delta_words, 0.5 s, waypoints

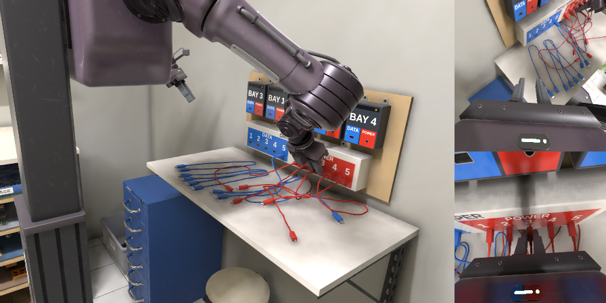R 292 361 953, 51 78 38, 59 0 -80, 11. L -129 213 1267, 61 79 -9, -15 0 -99, 23. Base. Camera 453, 2 31 95, 100 -5 0

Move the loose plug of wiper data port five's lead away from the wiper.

R left 2 up 1 near 1 tipaway 0 open 12 L left 1 B500500500
